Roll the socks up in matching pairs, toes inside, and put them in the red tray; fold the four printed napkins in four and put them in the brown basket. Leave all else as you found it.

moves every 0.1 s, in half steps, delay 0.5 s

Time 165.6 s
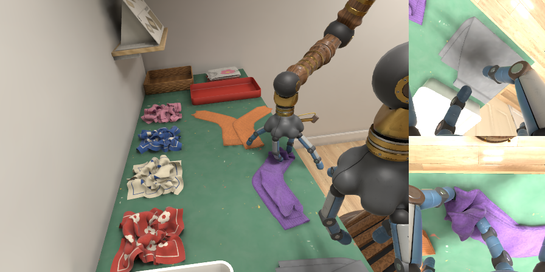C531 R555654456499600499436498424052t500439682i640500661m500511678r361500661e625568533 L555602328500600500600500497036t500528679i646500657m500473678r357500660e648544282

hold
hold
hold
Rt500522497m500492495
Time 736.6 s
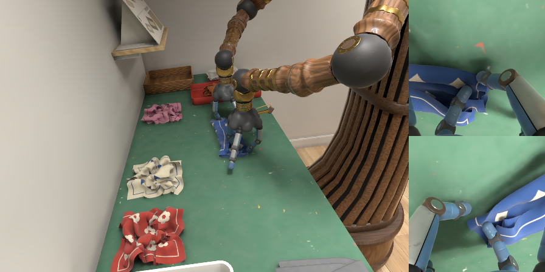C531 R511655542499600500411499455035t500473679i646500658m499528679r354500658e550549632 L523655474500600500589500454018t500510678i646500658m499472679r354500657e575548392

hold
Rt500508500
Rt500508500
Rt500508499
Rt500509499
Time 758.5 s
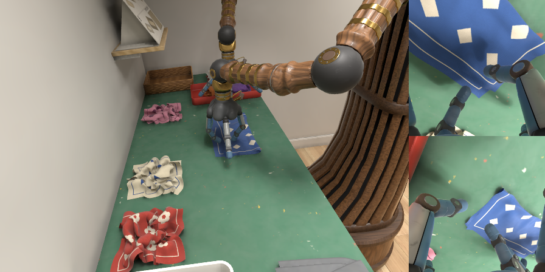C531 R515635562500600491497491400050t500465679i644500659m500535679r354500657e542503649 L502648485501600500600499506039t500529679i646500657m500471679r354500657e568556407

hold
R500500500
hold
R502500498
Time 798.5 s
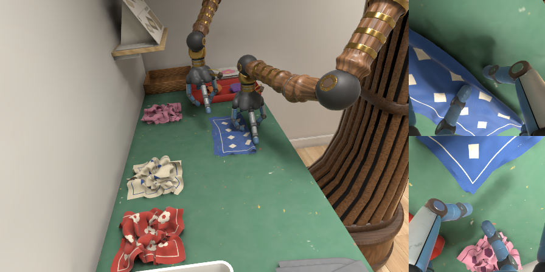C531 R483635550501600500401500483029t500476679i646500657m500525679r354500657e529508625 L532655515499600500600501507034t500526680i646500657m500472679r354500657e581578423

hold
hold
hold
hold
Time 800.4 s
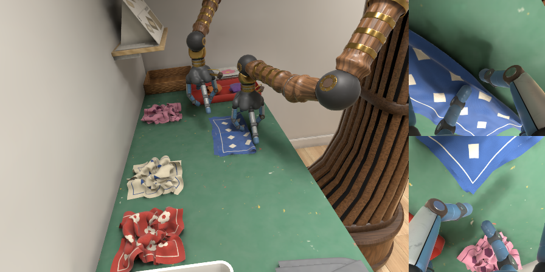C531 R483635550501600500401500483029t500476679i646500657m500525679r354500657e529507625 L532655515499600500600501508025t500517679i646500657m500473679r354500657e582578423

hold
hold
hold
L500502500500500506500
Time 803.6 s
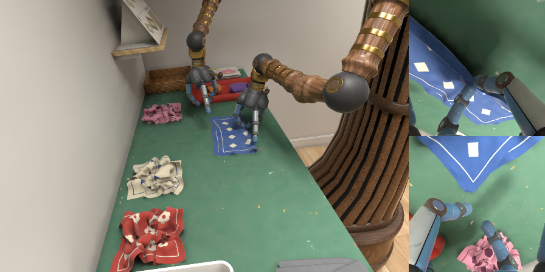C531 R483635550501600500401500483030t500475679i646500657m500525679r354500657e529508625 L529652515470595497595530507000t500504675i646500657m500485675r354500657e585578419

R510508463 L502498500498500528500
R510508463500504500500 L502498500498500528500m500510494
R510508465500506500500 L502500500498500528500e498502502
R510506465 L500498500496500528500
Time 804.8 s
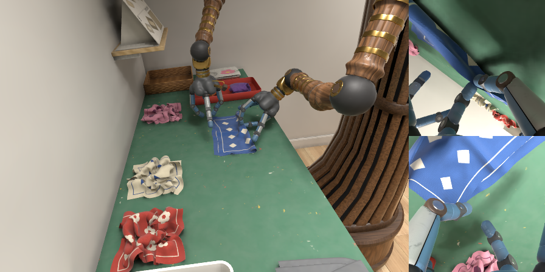C531 R488641528501600500400501492030t500475679i646500657m500525679r354500657e525514608 L527650514424564494564576505000t500506676i646500657m500487674r354500657e589580418

R520516469500500498500e500514466
R518514469e500516466 Lm500510494
R518514469500500498500e502520470
R516510475e500516474
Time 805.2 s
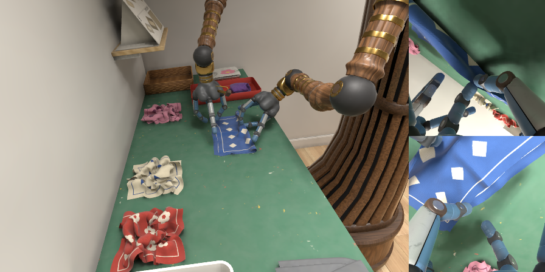C531 R492644521502600500400502492030t500475679i646500657m500525679r354500657e525518602 L527650514424564494564577505000t500506676i646500657m500487674r354500657e589580418

R509504489
hold
hold
hold
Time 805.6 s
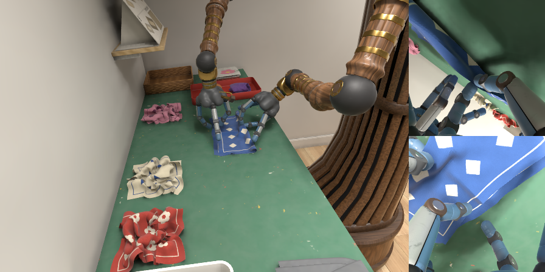C531 R496648514504600501400504492030t500475679i646500657m500525679r354500657e525521595 L527650514424564494564577505000t500506676i646500657m500488674r354500657e589580418

hold
hold
hold
hold
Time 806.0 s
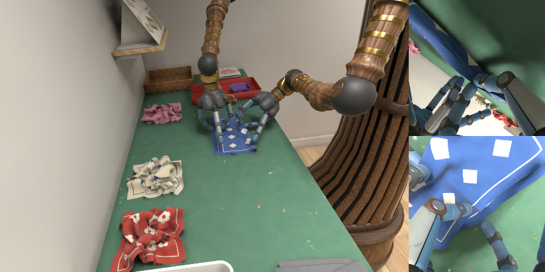C531 R497649512504600501400504492030t500475679i646500657m500525679r354500657e525522594 L527650514424564494564577505000t500506676i646500657m500488674r354500657e589580418

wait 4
R504506502 L504498500
R506514502 L504496502
R508518502500500498500 L504496502
R508518502 L506496500
R506514502
R504510502 L502498500
R502506502
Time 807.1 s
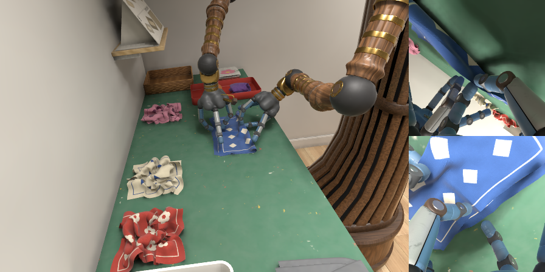C531 R497650513504600500400504492030t500475679i646500657m500525679r354500657e525523594 L527650514424564494564577505000t500507676i646500657m500488674r354500657e589580418

R502506500
hold
R502502502
R502502502m501501501
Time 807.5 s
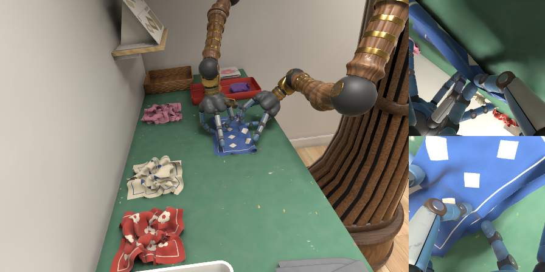C531 R498654513505600500400505492030t500475679i646500657m500525679r354500657e526526594 L527650514424564494564577505000t500507676i646500657m500488674r354500657e589580418

Rm500502501
hold
Rm500503501
hold
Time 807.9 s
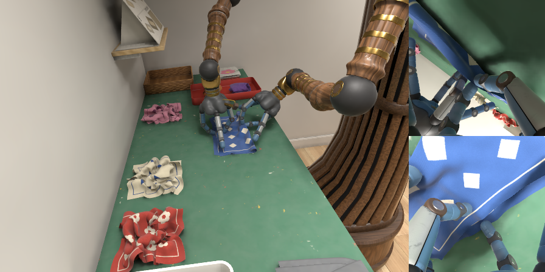C531 R498655513505600500400505492029t500475679i646500657m500523678r354500657e526526593 L527650514424564494564577505000t500507676i646500657m500488673r354500657e589580418

Rm500495500
hold
Rm500495500
Rm500495500
Rm500495500
Rm500495500
Rm500495500
Rm500495499
Rm500494499
Rm500493498
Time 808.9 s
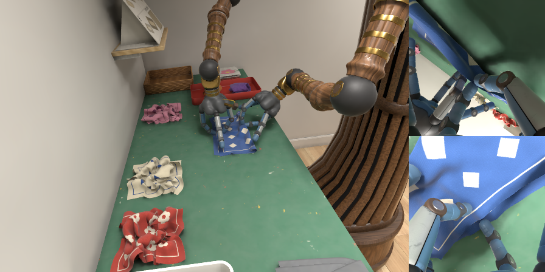C531 R498655513505600500400505492025t500475679i646500657m500520679r354500657e526526593 L527650514424564494564577505000t500507676i646500657m500488673r354500657e589580418

Rm500493498
Rm500492497
Rm500493497
hold
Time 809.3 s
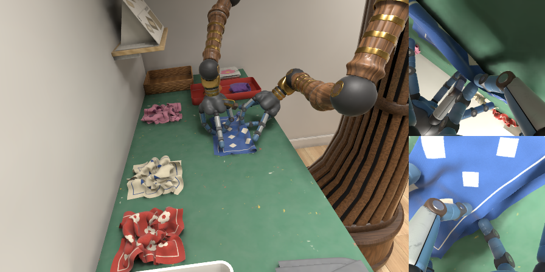C531 R498654513504600500400504492022t500475679i646500657m500517680r354500657e526526593 L527650514424564494564577505000t500507676i646500657m500489673r354500657e589580418

hold
hold
hold
hold
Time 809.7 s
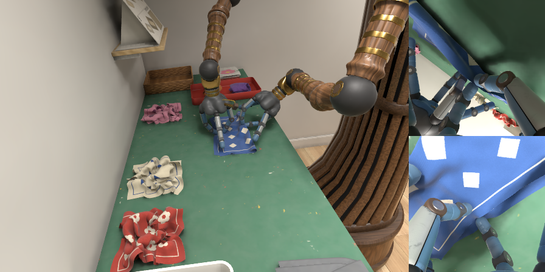C531 R498655513505600500400505492014t500475679i646500657m500509677r354500657e526526593 L527650514424564494564577505000t500507676i646500657m500489673r354500657e589580418

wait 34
R502500500502500492500
R504500500503500482500
R506502502503500478500
R504502500501500480500e506520472
R504502500501500480500
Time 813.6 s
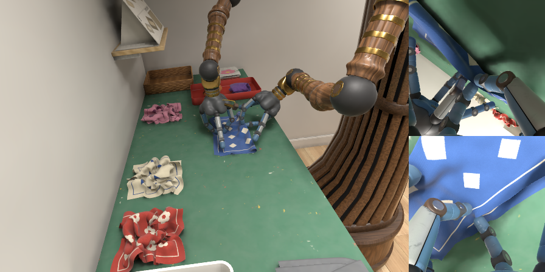C531 R498655513505600500400505492011t500475679i646500657m500506676r354500657e526526593 L527650514424564494564577505000t500507676i646500657m500489673r354500657e589580418

R506502500503500480500
R506502502501500488500
hold
R504500502
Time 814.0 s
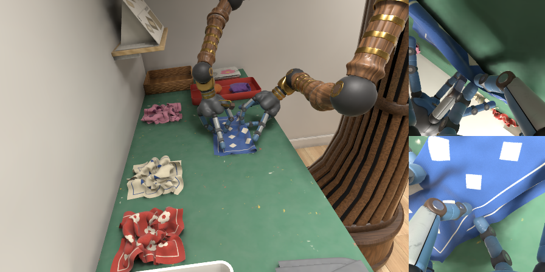C531 R499656513520598502402520492011t500475679i646500657m500505676r354500657e527530589 L527650514424564494564577505000t500507676i646500657m500489673r354500657e589580418

hold
hold
hold
R504500502500500508500
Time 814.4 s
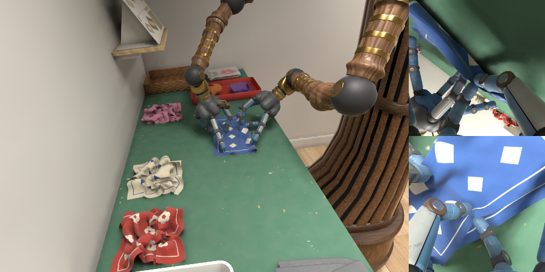C531 R500656513529596502405529492010t500475679i646500657m500504675r354500657e528533586 L527650514424564494564577505000t500507676i646500657m500489673r354500657e589580418

R504500502499500514500
R504500502499500510500
hold
hold
Rt500506501m500497497
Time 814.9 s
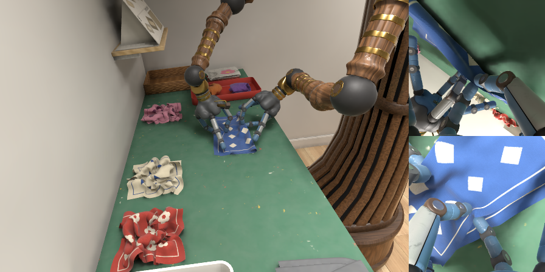C531 R500656513527596503404527492010t500475679i646500657m500504675r354500657e528532586 L527650514424564494564577505000t500507676i646500657m500489673r354500657e589580418

Rt500510498
Rt500512497
Rt500514495
Rt500514494
Rt500515493
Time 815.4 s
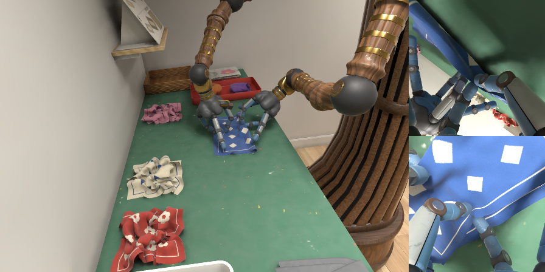C531 R500656513522597502403523492009t500475679i646500657m500504675r354500657e527531588 L527650514424564494564577505000t500507676i646500657m500489673r354500657e589580418

R500500500t500516492m500497499
Rt500516491
Rt500517490
Rt500517490
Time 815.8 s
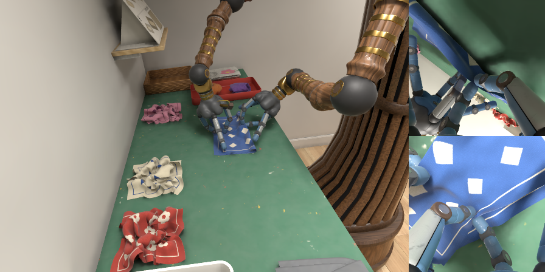C531 R500656513523597502403523492000t500485678i646500657m500504673r354500657e528531588 L527650514424564494564577505000t500507676i646500657m500489673r354500657e589580418

Rt500517490
Rt500517489
Rt500518489
hold
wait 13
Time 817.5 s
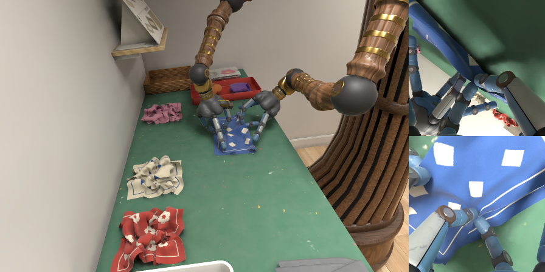C531 R500656513523597502403523492000t500488678i646500657m500507675r354500657e527531588 L527650514424564494564577505000t500507676i646500657m500489673r354500657e589580418

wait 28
R500494500 L502498502
R500488500
R500484500500500502500t500518488 L502496502500500498500
R502482502t500518488
R504482502500500502500t500518488e496486502 L502496500500500498500
R504484500e496488500 L502496500
R502484500t500518488e498492500 L502496500500500498500
R502482500e498492502
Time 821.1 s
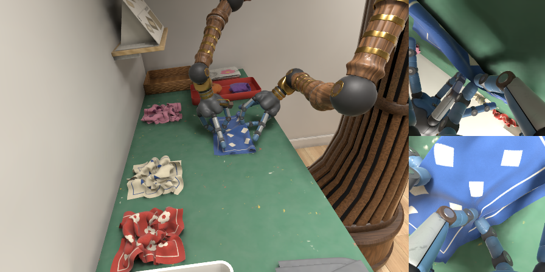C531 R500654513522597502403522492000t500490678i646500657m500508676r354500657e527530589 L527649514424565494565576505000t500507676i646500657m500489673r354500657e589580418

R504482500t500518488 L502496502500500498500
R504484500 L502496502
R502480500m500490495 L502488502500500498500
R502476500500500498500m500490495 L502478502500500496500
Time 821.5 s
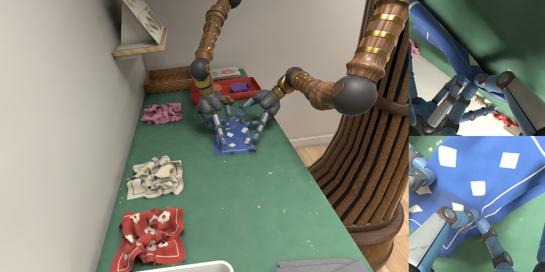C531 R500650513521598502403521492000t500492677i646500657m500510677r354500657e526527590 L528649514425566494566575505000t500507676i646500657m500489673r354500657e589580418

R502474500500500496500 L502474500
R500474502500500496500 L502476500500500498500
R500476502500500496500m500489494 L502476502500500496500
R500476500 L502474502
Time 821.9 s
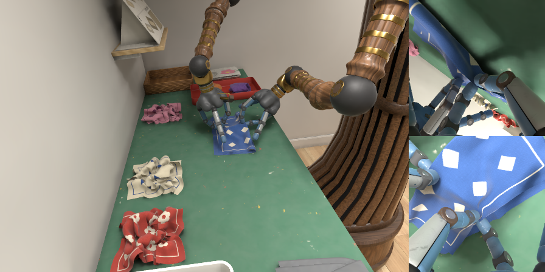C531 R500647512521598502403521492000t500494676i646500657m500512678r354500657e525525592 L528648515426567494567574505000t500507676i646500657m500489673r354500657e589580417

R500476500500500496500m500489494e496486492 L502474502500500498500
R502476500m500489494e496488494 L502478500502500498500
R500484502 L502486500
Rm500489494
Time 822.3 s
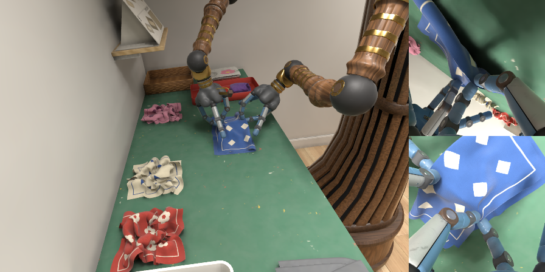C531 R500641512524597502403524492000t500495675i646500657m500514679r354500657e525522593 L528643514428569494569572505000t500507676i646500657m500489673r354500657e589579416

L502498502498500500500
hold
Rm500489494
hold
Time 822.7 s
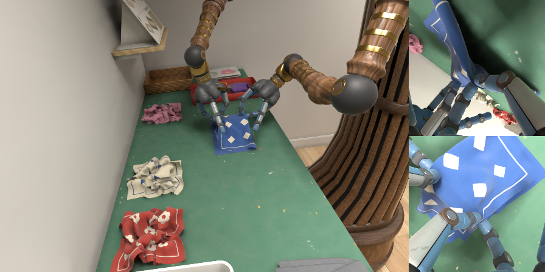C531 R500637512525597502404526492000t500497674i646500657m500515680r354500657e524520593 L528638514429571495570571506000t500507676i646500657m500489673r354500657e588578415

hold
Rm500489495
R502498500
hold
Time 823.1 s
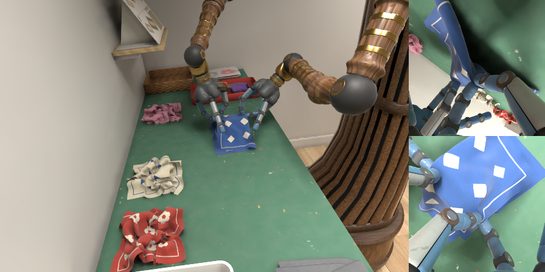C531 R500637512526597502404526492000t500500673i646500657m500517680r354500657e524520593 L528638515429571494570571505000t500507677i646500657m500489673r354500657e588578416

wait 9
Rm500489494
hold
hold
hold
R502510502500500502500t500509493 L504508500500500502500
R502520502500500504500 L506518500500500504500
R502524500500500504500 L506522502500500504500m500509495
R500524500500500506500 L506520502500500504500
R502524502498500506500 L506520502500500504500
R502524502498500506500 L506520502498500504500e496500504
R500524502 L508520502498500504500m500510494
